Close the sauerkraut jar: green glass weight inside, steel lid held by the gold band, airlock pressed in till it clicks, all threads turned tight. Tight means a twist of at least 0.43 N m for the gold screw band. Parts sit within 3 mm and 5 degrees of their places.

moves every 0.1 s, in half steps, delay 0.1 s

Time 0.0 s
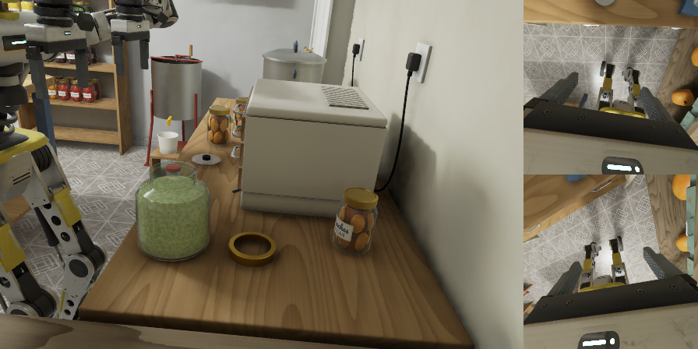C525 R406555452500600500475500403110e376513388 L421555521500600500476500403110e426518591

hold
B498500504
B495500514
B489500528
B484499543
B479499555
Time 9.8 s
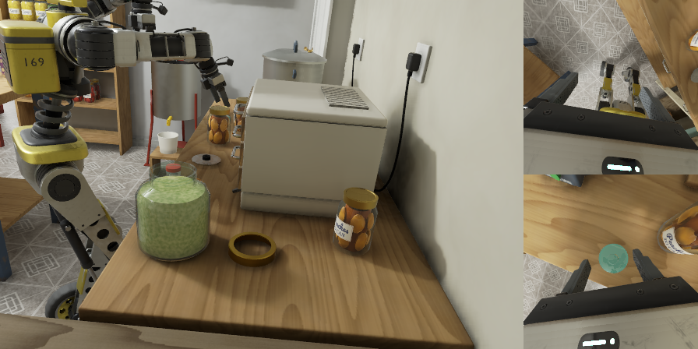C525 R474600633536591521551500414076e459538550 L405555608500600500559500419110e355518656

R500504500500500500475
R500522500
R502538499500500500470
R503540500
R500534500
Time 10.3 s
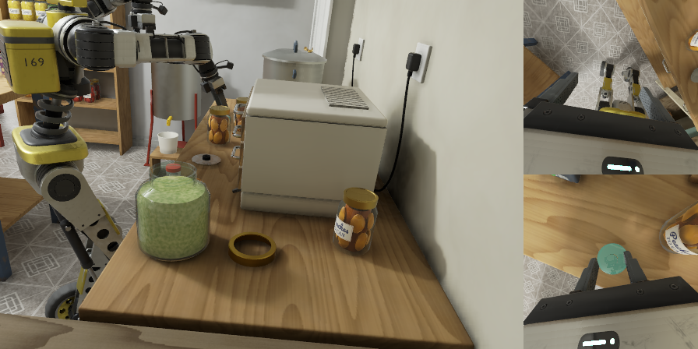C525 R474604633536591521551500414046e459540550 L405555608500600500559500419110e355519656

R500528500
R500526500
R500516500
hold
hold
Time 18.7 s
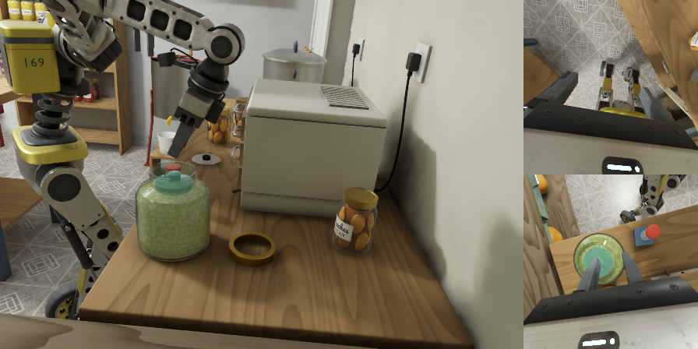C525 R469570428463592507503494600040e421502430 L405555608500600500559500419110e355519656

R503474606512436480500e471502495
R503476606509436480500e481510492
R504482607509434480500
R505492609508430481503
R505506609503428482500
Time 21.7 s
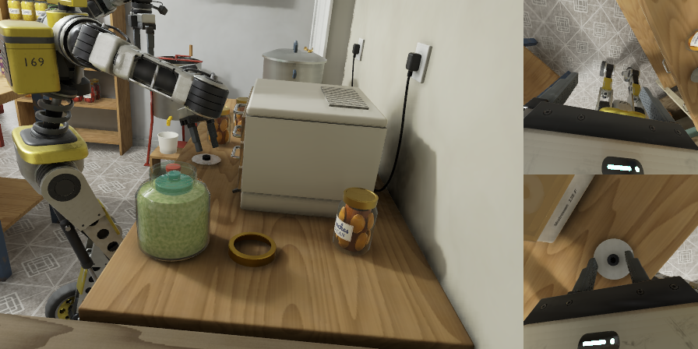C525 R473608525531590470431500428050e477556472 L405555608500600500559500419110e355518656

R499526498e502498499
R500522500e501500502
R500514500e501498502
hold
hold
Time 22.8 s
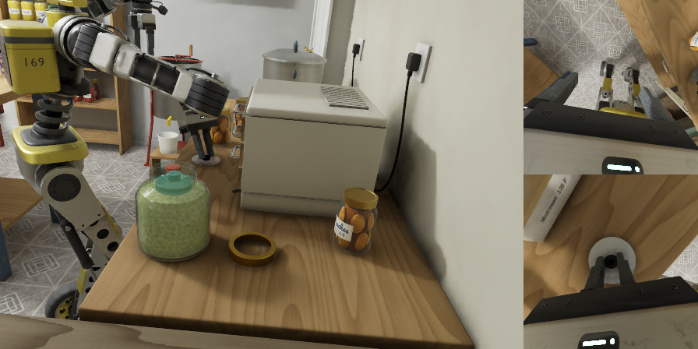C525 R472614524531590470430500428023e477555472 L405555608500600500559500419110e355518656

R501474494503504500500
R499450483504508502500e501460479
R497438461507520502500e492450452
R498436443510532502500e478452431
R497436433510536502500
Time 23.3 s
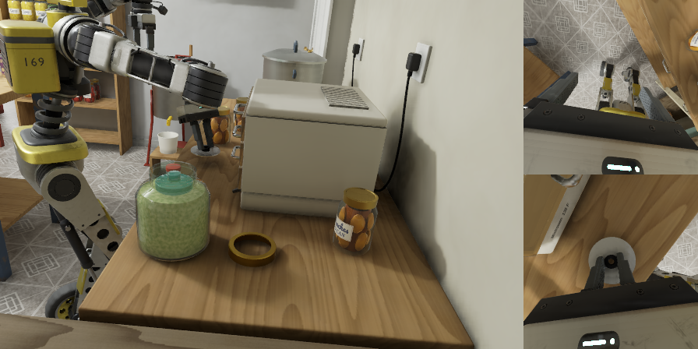C525 R472605520528592471425502433023e477549467 L405555608500600500559500419110e355518656

R496438431508538504500
R496438431508538504500
R497436433508538504500
R497436433505538503500
R497438433505538503500
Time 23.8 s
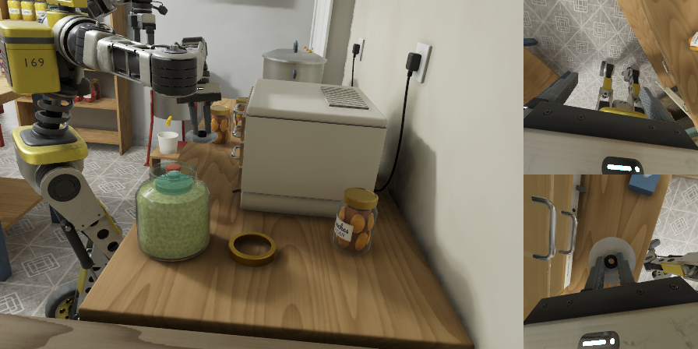C525 R471587501514595473406504466023e464539445 L405555608500600500559500419110e355519656

R499440432505538503500
R497442430504538505500
R497446430501538504500e436478459
R497452430501538504500e434466463 Le500498500
R496460428501538504500e431462468
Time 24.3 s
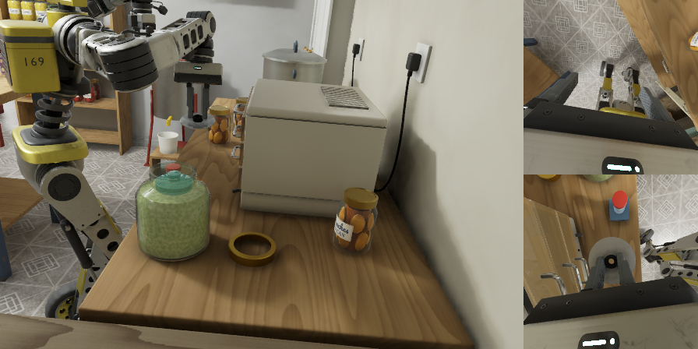C525 R470571482501597474400501501023e447534431 L405554608500600500559500419110e355518656

R497466426498538504500e431466471
R498472422498538504500e430458480
R497478420498538504500e427448487
R496484418497538505500e428440494
R496490416495538504500e436436503
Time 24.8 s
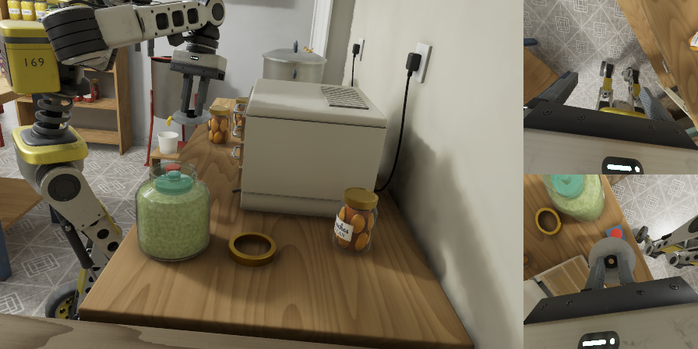C525 R469564462488596476407497536023e428523424 L405555608500600500559500419110e355518656

R498498414495536504500e443430512
R498504412494536505500e455424521
R497508410491538505500e470436524
R497512410490538503500e486466514
R498514409491536505500
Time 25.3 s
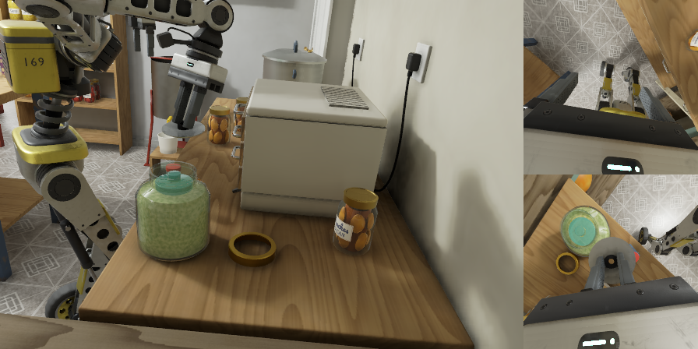C525 R469564438475594477425496566023e415505428 L405555608500600500559500419110e355518656

R498516409491536505500
R497516417488534504500
R496514428490528503500
R499508454494516502500
R499502483497506503500
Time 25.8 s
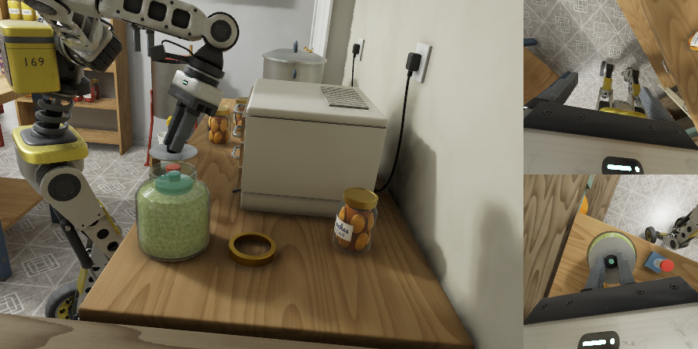C525 R468568417464591479448500585023e416504429 L405555608500600500559500419110e355518656

R500500500
hold
hold
hold
R501516502
R501530502
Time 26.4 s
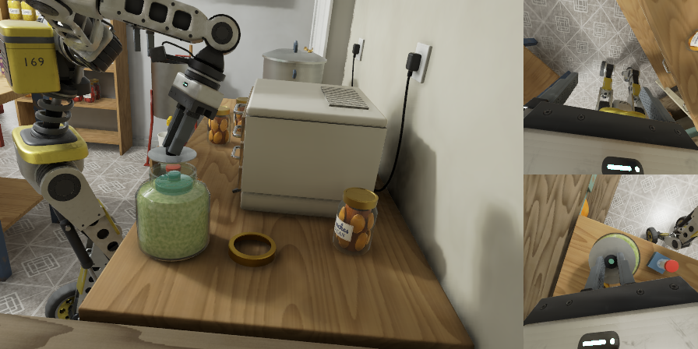C525 R468568416463590478449500586023e417504429 L405555608500600500559500419110e355518656

R501532502
R501524502
R501518502
R500516500
R500510500
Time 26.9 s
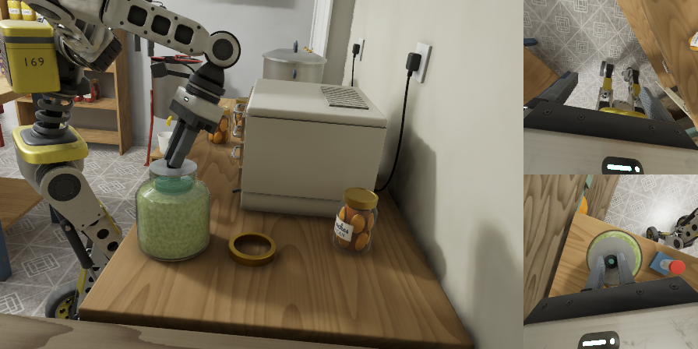C525 R468575416463590478449500586023e419505428 L405555608500600500559500419110e355518656

hold
hold
R500502500502500499517
hold
R500502500500500500500
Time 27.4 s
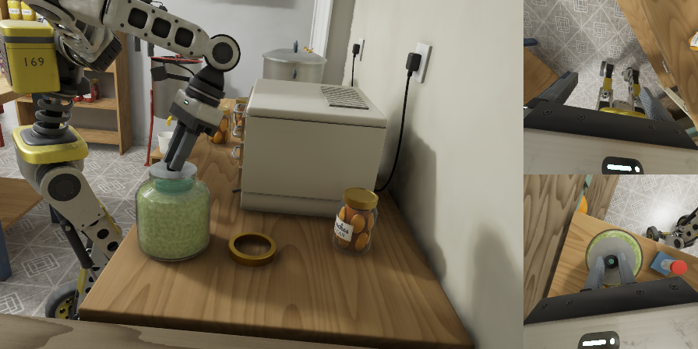C525 R468576416464591478449500586039e419506428 L405555608500600500559500419110e355518656

R500500500
hold
hold
R504474499502498499500
R512450498504490499500
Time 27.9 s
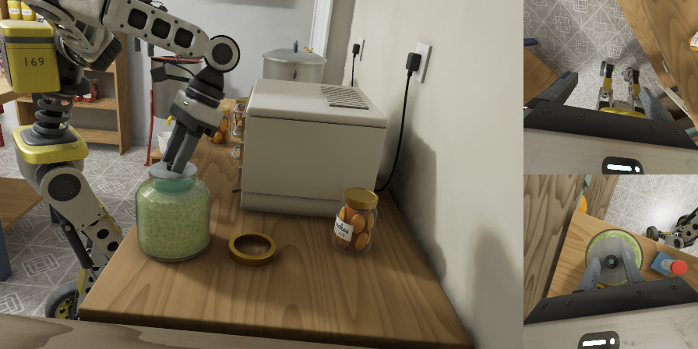C525 R468576416464591478448500586040e419506428 L405555608500600500559500419110e355518656

R534448498516466500500
R559462496528444500500
R586480495531438500500e555516504
R599494492527440499500
R595510493525434496500
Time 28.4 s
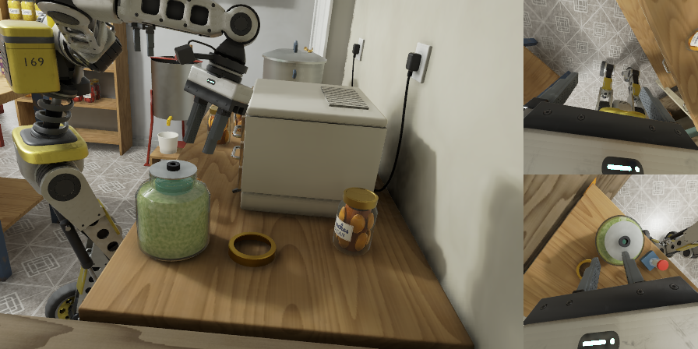C525 R483565415472595484420486558040e425507429 L405555608500600500559500419110e355518656

R582524496526424494519
R566544496525420493500
R559562496524420491536
R548582499521420491500
R538598500518422491517
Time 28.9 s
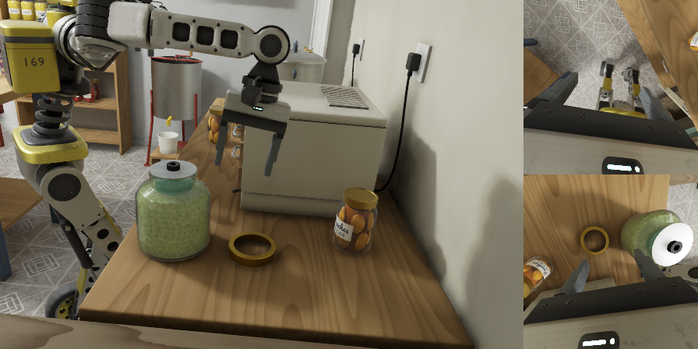C525 R502576414486599492402485490080e438517429 L405555608500600500559500419110e355518656

R528606500514428489500
R521604501513434487513
R514588501510442490500
R510568500507452489500
R504538499503472495500
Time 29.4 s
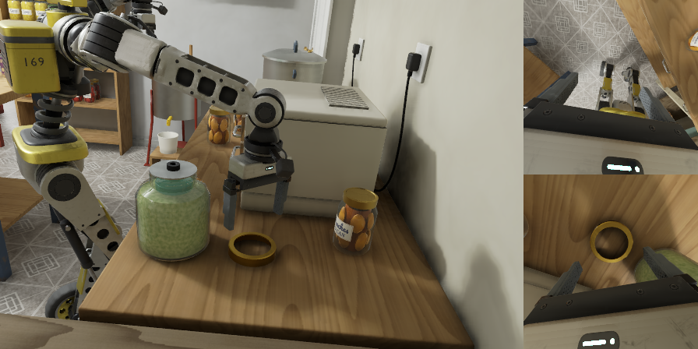C525 R508602414498600499425498434110e442525429 L405555608500600500559500419110e355518656

hold
R500500500500500500500
hold
R499502498
R498520494
R497536487
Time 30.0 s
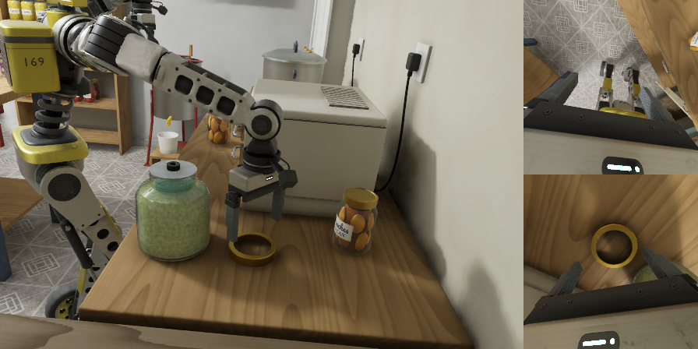C525 R509605414500600500430500428110e442526429 L405555608500600500559500419110e355518656

R498540488
R498534494
R499530498
R499526498
R499516498
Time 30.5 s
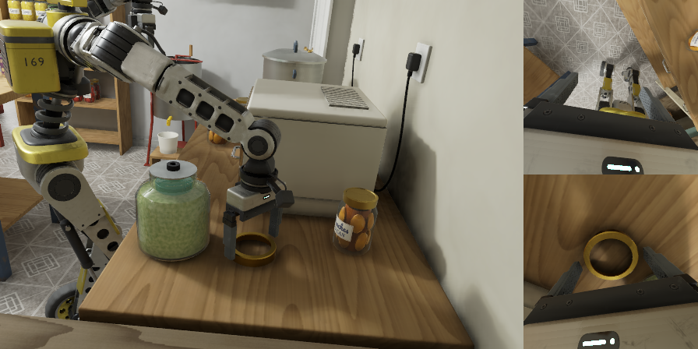C525 R508614412500600500430500428110e445529430 L405555608500600500559500419110e355518656

hold
R500500500
R500500500500500500460
R500500500500500500460
R500500500500500500460
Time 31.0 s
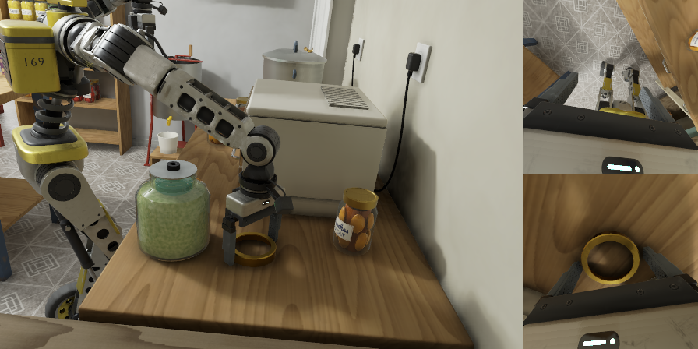C525 R508616412500600500430500428110e446530431 L405555608500600500559500419110e355518656

R500500500500500500490
R500500500500500500490
R500500500500500500490
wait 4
R500472500
R498444501
R496416501e464474488
R493402501e462474487
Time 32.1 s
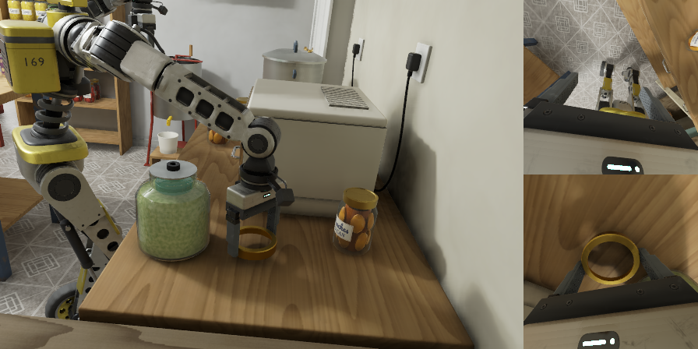C525 R508611412500600500430500428094e444528430 L405555608500600500559500419110e355518656

R490394500
R490394500
R486394501
R478398505
R461404506
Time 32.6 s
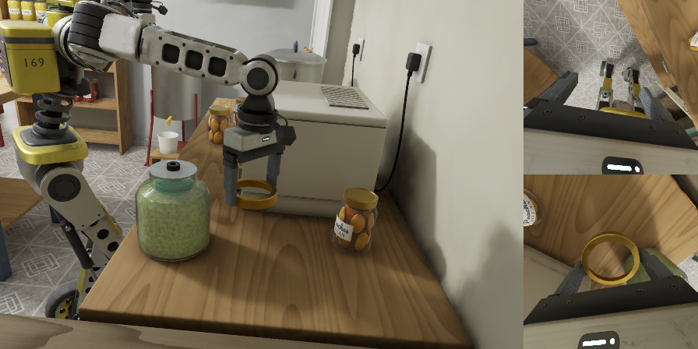C525 R506586412500600500430500428094e435520427 L405555608500600500559500419110e355519656

R444416507
R422440509e420470490
R406468511e403476491
R396494512
R398510513
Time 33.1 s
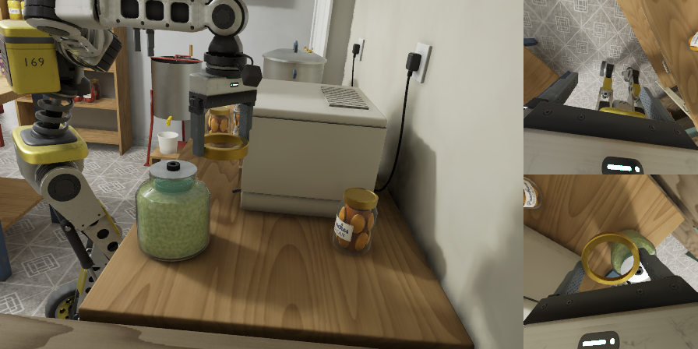C525 R489564414500600499430500428094e417511426 L405555608500600500559500419110e355518656

R416524511
R439530508
R468522505
R488508502
hold
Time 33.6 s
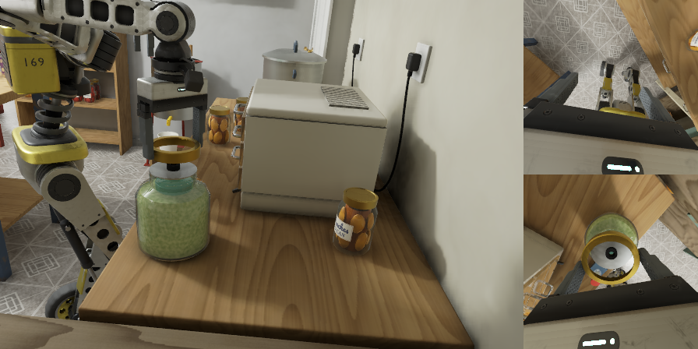C525 R469569417500600500430500428094e398510426 L405555608500600500559500419110e355518656

hold
R500514500
R500528500
R500532500
R500526500
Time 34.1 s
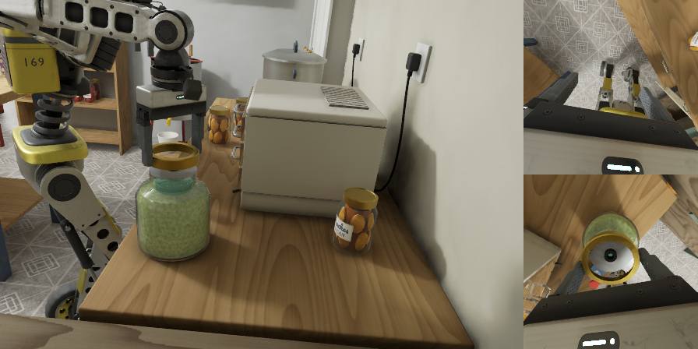C525 R469573417500600500430500428094e398511426 L405555608500600500559500419110e355518656

R500522500
R500520500
R500518500
R500516500
R500510500
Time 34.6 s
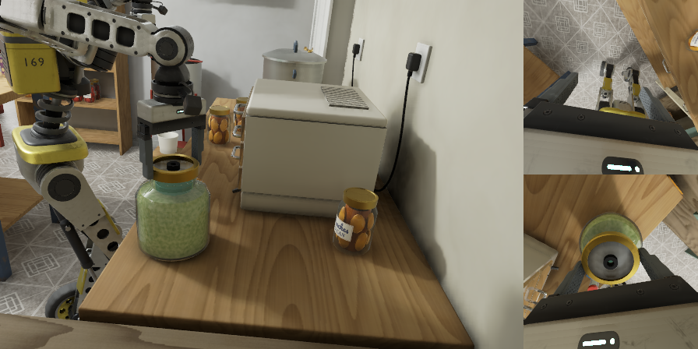C525 R469578417500600500430500428094e398512425 L405555608500600500559500419110e355518656

hold
hold
R502504499500526500500
R502504499500556500500
R502504499500584500500e502484506
R502504499500602500500
